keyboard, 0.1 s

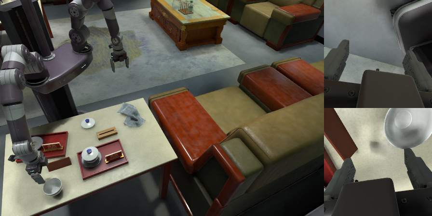R -533 976 494, 0 100 2, 20 2 -98, 86. L -251 867 1240, 1 100 0, -84 1 -54, 94. Base. Camera 1692, 4 71 70, 100 -5 0

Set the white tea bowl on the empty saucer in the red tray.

R> d8 f2 s13 z8
